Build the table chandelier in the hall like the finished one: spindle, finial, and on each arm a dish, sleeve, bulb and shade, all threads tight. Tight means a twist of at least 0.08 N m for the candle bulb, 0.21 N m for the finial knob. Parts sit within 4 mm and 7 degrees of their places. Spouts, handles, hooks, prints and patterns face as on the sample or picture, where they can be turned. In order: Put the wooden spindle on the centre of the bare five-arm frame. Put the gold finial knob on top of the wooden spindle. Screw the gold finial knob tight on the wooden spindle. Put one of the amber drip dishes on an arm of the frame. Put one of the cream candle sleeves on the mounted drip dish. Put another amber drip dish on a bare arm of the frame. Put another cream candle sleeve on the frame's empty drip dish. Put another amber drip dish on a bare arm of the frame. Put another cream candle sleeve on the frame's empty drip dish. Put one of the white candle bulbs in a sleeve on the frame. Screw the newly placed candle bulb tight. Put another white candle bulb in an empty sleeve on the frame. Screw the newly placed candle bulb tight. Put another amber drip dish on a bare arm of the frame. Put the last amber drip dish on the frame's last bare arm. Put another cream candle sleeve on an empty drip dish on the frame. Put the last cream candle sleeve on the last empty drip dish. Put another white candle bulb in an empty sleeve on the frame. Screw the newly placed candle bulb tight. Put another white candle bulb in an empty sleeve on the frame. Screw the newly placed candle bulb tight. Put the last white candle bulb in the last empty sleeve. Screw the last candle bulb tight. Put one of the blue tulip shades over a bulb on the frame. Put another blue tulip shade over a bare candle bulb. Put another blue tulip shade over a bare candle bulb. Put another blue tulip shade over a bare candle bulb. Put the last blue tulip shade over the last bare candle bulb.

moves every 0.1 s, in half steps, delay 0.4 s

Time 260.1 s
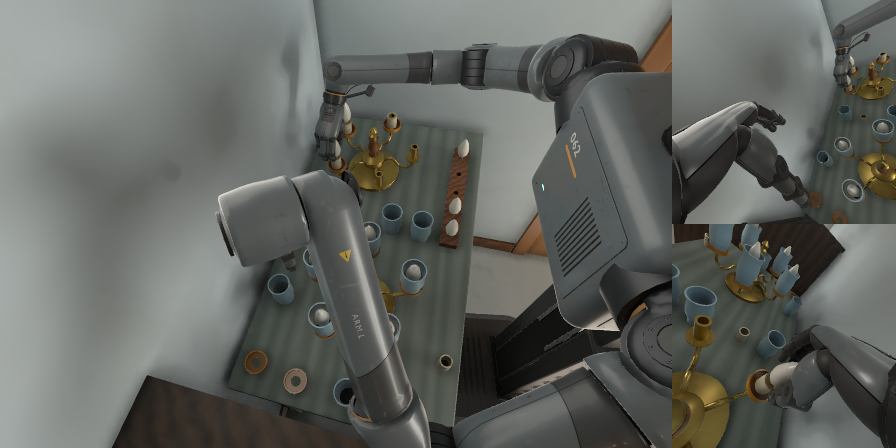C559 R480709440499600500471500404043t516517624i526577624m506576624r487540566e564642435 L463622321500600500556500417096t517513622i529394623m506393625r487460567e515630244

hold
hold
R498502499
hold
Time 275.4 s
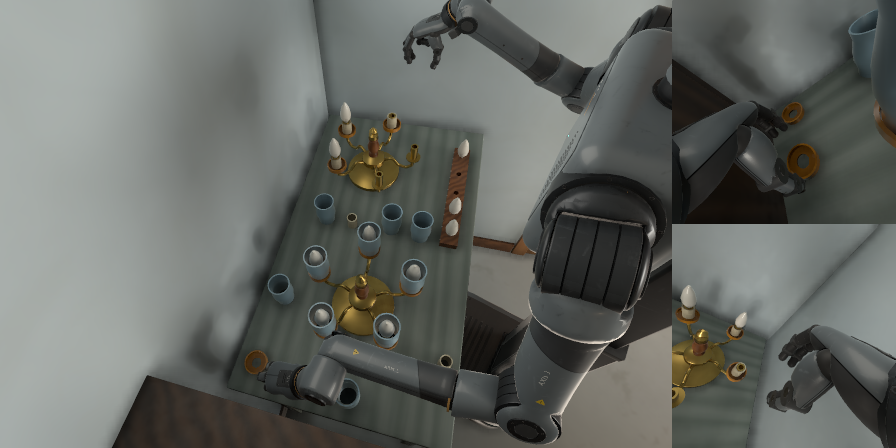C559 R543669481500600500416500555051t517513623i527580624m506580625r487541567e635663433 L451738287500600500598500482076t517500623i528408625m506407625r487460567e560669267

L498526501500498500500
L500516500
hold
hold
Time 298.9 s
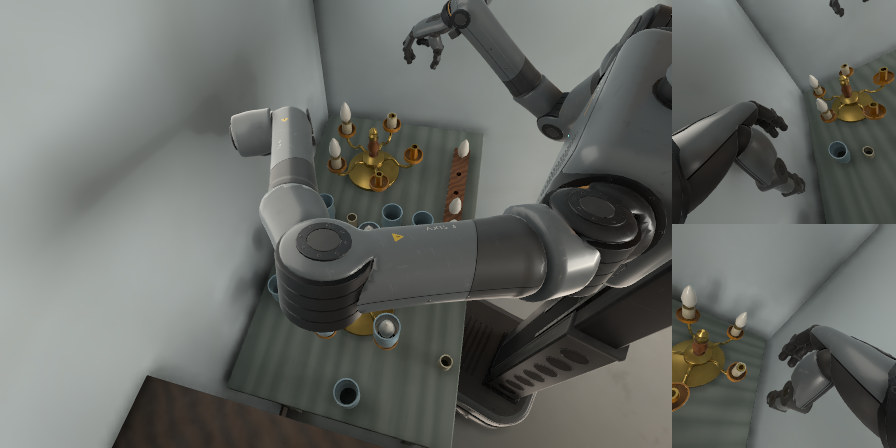C559 R542670480500600500415500553051t517513623i527580624m506580625r487541567e620670421 L456662389500600499512499401076t516500624i528407625m506407625r487460567e489586288

R501500502 L499500502
hold
hold
hold
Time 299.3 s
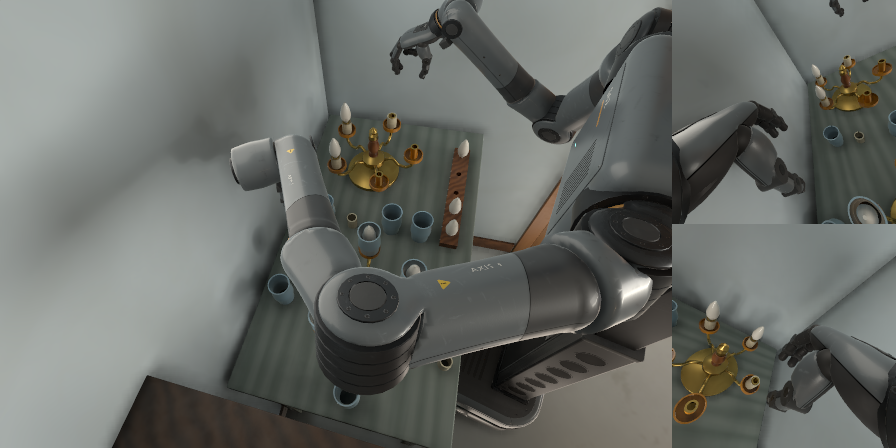C559 R534668468500600501411499546051t517513623i527580624m506580625r487541567e616670419 L456661370500600501521501402076t516500624i528407625m506407625r487460567e499586273

hold
hold
hold
hold
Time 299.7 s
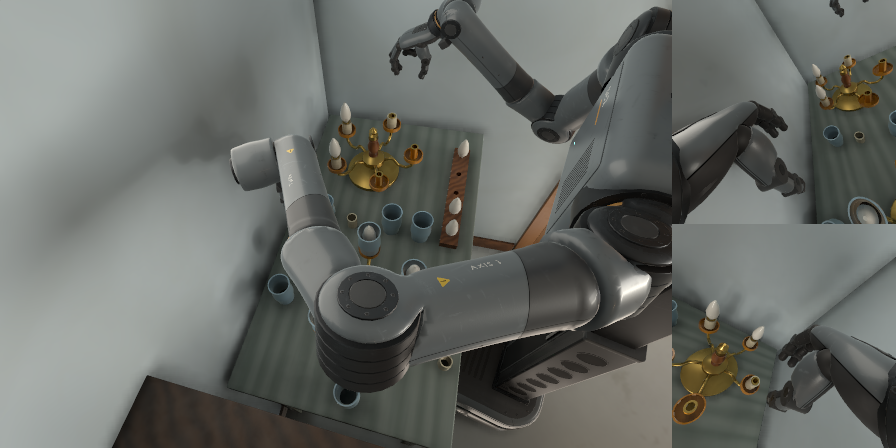C559 R534670472500600500411500546051t517513623i527580624m506580625r487541567e617670419 L456662375500600499520499402076t516500624i528407625m506407625r487460567e498586275

hold
R500506479500492500500t500502500i500499500m500498500
R503506447500482500500t500504500i500498500
R506510415500470500500t500502500i500499500m500499500
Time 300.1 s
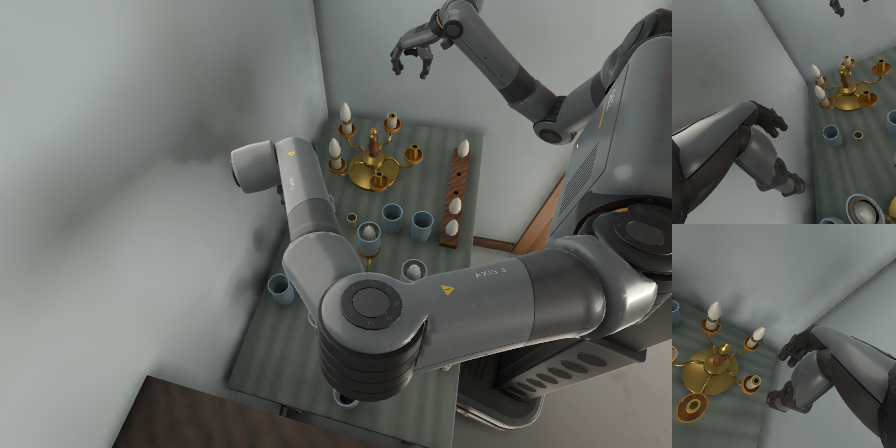C559 R535669471500600500411500546051t517513623i527580624m506580625r487541567e617670419 L456662373500600500520500402076t516500624i528407625m506407625r487460567e499586274

R507516390500462500500
R507520379500456500500t500499500
R506522377498454499500
R507522379498456499500
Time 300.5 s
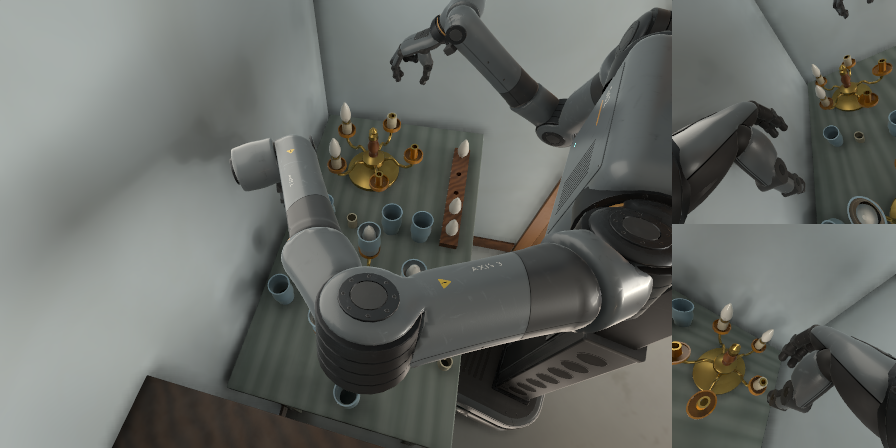C559 R535671458500600501405500531047t517516623i526579624m506579625r487541567e620672415 L456662373500600500520500402076t516500624i528407625m506407625r487460567e499586274

R507522375498454501500
R507520373500454500500
R507520375499456498500e525500478
R507522375498454499500e520500482
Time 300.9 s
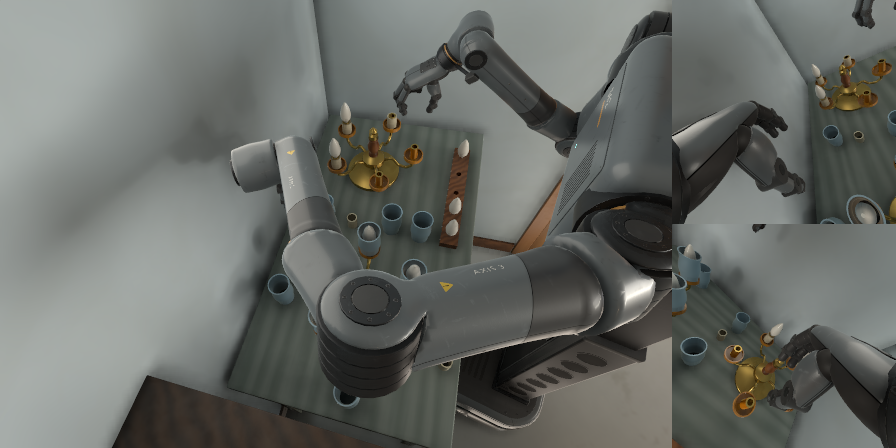C559 R537676431500600501400500498047t517515623i526579624m506579625r487541567e630674407 L456662373500600500520500402076t516500624i528407625m506407625r487460567e499586274

R505522376498454499500e515500487
R506522377498456501500
R508520377498456501500
R507520375498454499500
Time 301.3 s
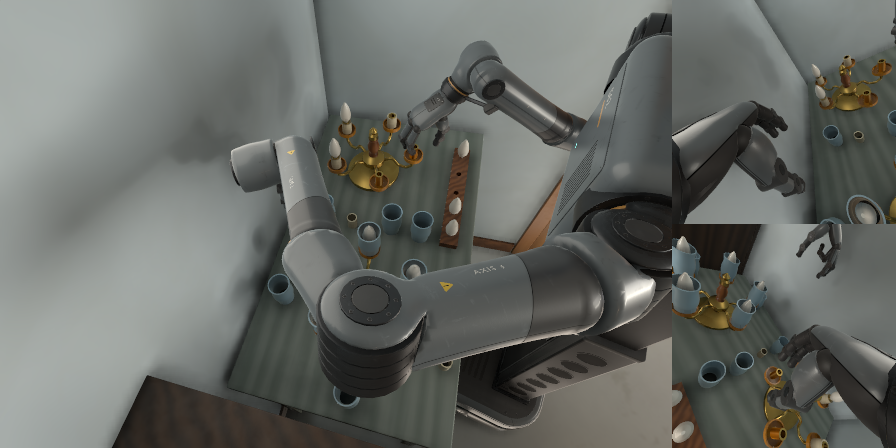C559 R538680406500600501405500468047t517515623i526579624m506579625r487541567e636674402 L456661373500600500520500402076t516500624i528407625m506407625r487460567e499586274

R507522375499454498500e477506498
R506522377500454500500e471506494
R506522377498456501500e463506494
R506526377498456501500e456506492
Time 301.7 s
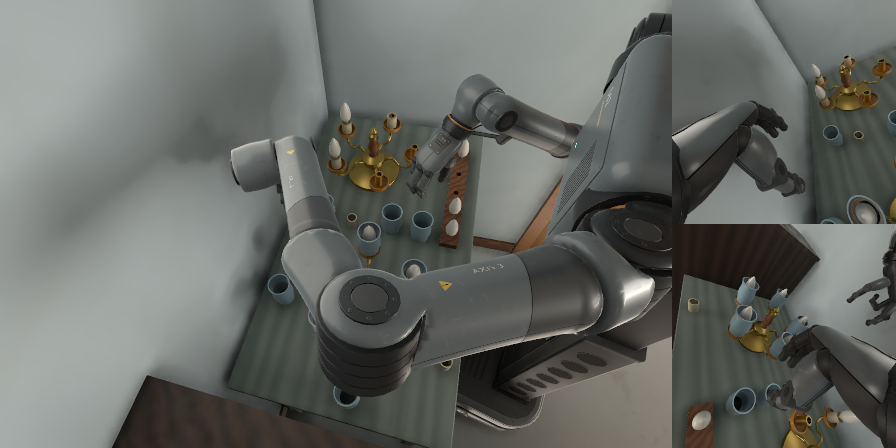C559 R540684379500600500421500438047t517515623i526579624m506579625r487541567e636674402 L456662373500600500520500402076t516500624i528407625m506407625r487460567e499586274

R507532379500456500500e452506487
R505548388500458500500e446500507
R505568396498462499500e444496523
R503580403498466499500e434494525
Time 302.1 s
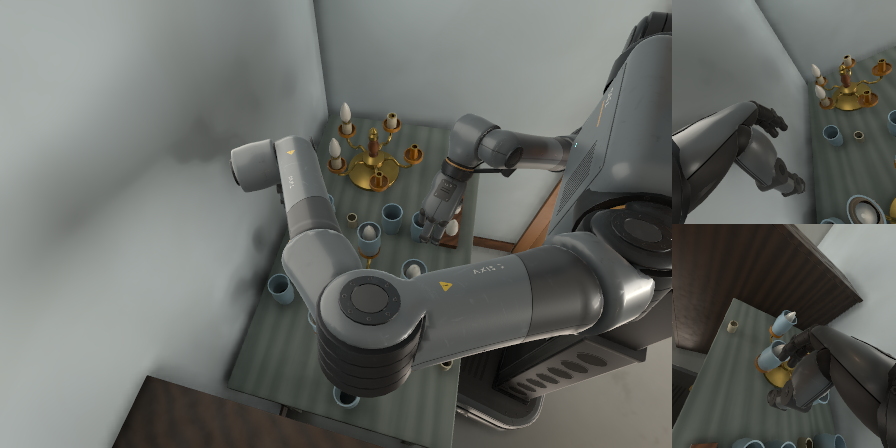C559 R542689352500600500447500415047t517515623i526579624m506579625r487541567e629676401 L456662373500600500520500402076t516500624i528407625m506407625r487460567e499586274

R504582405498466501500e421488523
R504582407498466501500e425490499
R502584408498466501500e438492466
R504582407498466501500e445494445
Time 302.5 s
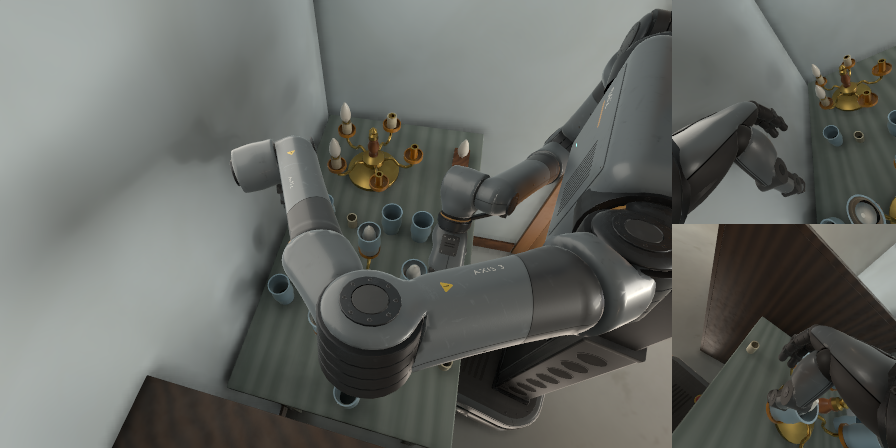C559 R543702328500600500474501403048t517515623i526579624m506579625r487541567e615675403 L456662373500600500520500402076t516500624i528407625m506407625r487460567e499586274

R505580411498468501500e445488439
R501568431498476501500e442482459
R497556455498484501500e442478479
R498540480500492500500e458484491
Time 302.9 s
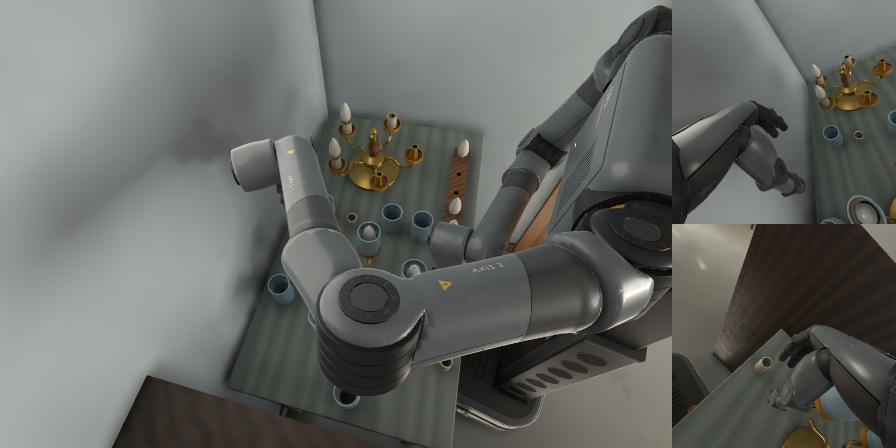C559 R544720307500600500501500400048t517515623i526579624m506579625r487541567e600673397 L456662373500600500520500402076t516500624i528407625m506407625r487460567e499586274

R498526492500496500500e475488499
R499516498e484492503
R499508498e487494506
Re493496504
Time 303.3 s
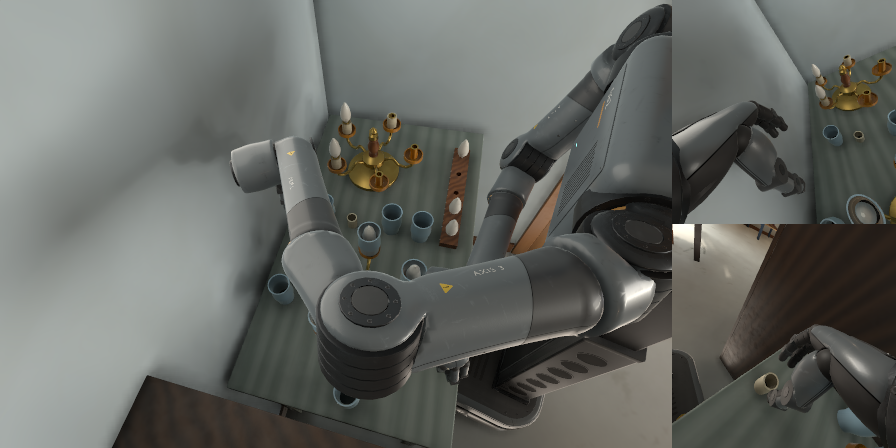C559 R545732296500600500515500401048t517515623i526579624m506579625r487541567e589669390 L456662373500600500520500402076t516500624i528407625m506407625r487460567e499586274

hold
hold
hold
R499516504e492494507
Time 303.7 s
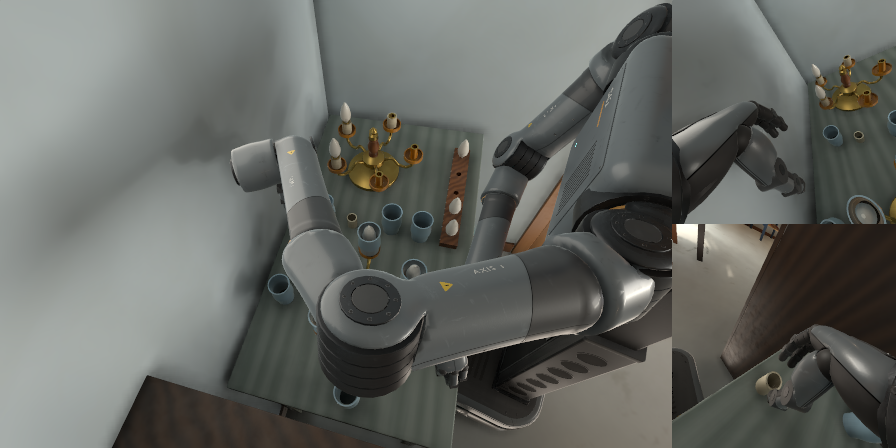C559 R545735295500600500515500401048t517515623i526579624m506579625r487541567e586668391 L456662373500600500520500402076t516500624i528407625m506407625r487460567e499586274

R500530506e482490509
R498530507e481490508
R499522502e486492502
R500516500e490492501
R500508500e490492501
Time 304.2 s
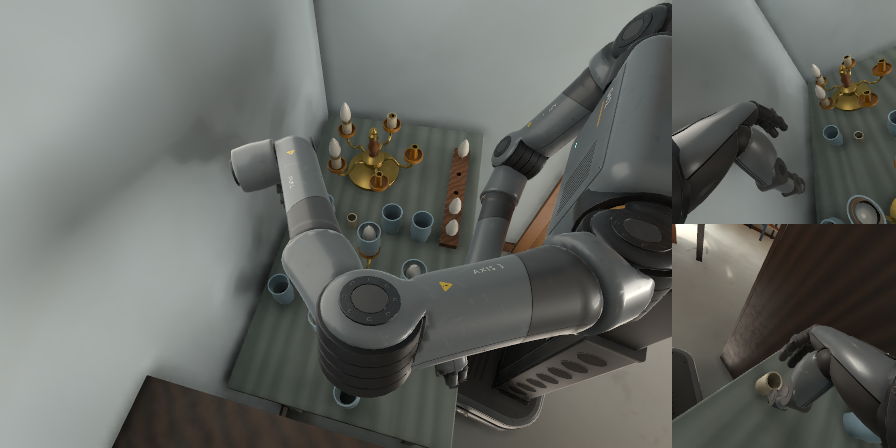C559 R545738296500600500515500401048t517515623i526579624m506579625r487541567e584667392 L456662373500600500520500402076t516500624i528407625m506407625r487460567e499586274

R500504500e494494502
Re499498502
hold
hold
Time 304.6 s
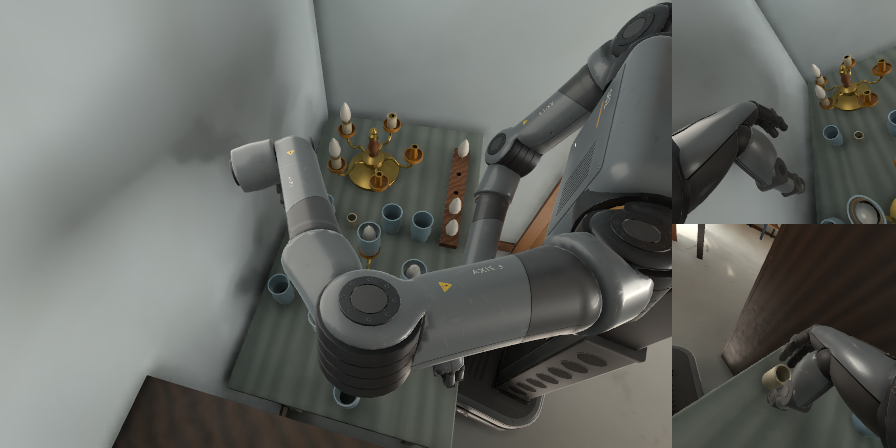C559 R545742296500600500515500401048t517515623i526579624m506579625r487541567e581665392 L456662373500600500520500402076t516500624i528407625m506407625r487460567e499586274

Rt500503500i500497500m500497500
Rt500508500i499492500m500492500
Rt500512500i499489500m500488500
Rt500511500i499489500m500488500
Rt500510500i499490500m500493500
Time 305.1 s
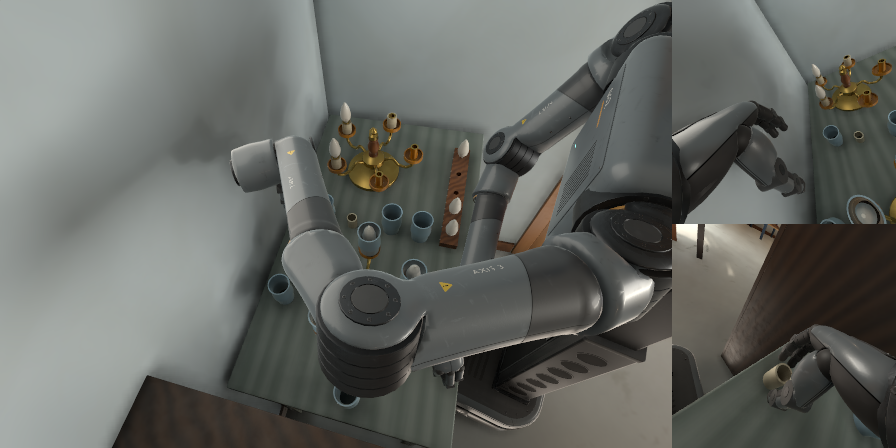C559 R545742296500600500515500401046t517515623i526578624m506578625r487541567e581665392 L456662373500600500520500402076t516500624i528407625m506407625r487460567e499586274

Rt500498500i500501500m500495500
Rt501503499i500499499m500499499
Rt501510497i500496498m500497498r500500498
Rt501515496i499493498m500496497r500500497
